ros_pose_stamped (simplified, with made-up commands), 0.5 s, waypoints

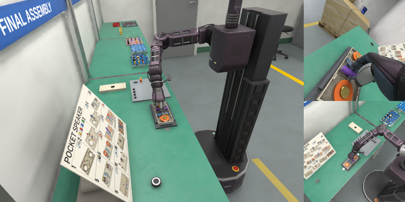R 448 125 27, 0 0 -100, 2 100 0, 13, tips 13 26 104, 20 52 105, 6 52 105, -8 35 47, -18 35 43. Base. Camera 590 924 624, -10 -82 -56, -99 15 -5
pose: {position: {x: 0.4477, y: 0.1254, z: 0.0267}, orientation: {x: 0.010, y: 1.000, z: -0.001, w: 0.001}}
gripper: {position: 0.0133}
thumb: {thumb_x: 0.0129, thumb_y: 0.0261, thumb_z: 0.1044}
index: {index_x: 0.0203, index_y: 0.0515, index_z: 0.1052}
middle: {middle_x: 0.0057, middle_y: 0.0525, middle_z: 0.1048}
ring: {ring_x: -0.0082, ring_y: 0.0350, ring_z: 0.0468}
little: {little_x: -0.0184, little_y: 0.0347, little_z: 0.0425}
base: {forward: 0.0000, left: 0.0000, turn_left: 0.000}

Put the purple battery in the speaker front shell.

pose: {position: {x: 0.4477, y: 0.1254, z: 0.0268}, orientation: {x: 0.009, y: 1.000, z: -0.002, w: 0.002}}
gripper: {position: 0.0199}
thumb: {thumb_x: 0.0128, thumb_y: 0.0229, thumb_z: 0.1044}
index: {index_x: 0.0203, index_y: 0.0551, index_z: 0.1053}
middle: {middle_x: 0.0058, middle_y: 0.0560, middle_z: 0.1050}
ring: {ring_x: -0.0082, ring_y: 0.0342, ring_z: 0.0468}
little: {little_x: -0.0181, little_y: 0.0348, little_z: 0.0425}
